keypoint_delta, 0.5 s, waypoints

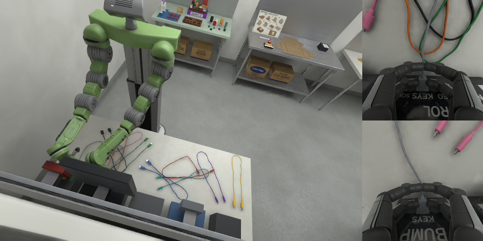R -502 1092 342, 1 100 -4, 97 -2 -23, 0, tips 18 -6 129, 18 4 129, -18 13 129, -18 -13 129. L -324 1089 299, -3 100 -9, 97 1 -23, 0, tips 18 7 131, 18 -4 130, -18 -13 131, -18 14 131. Base. Camera 1124, 11 81 58, 99 -14 0

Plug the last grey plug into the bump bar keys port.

R502500496470500506522500494t500486502i500517501m500509501r500493502 L500500495526500496474500508t500513499i500484500m500493500r500507500 B500500500
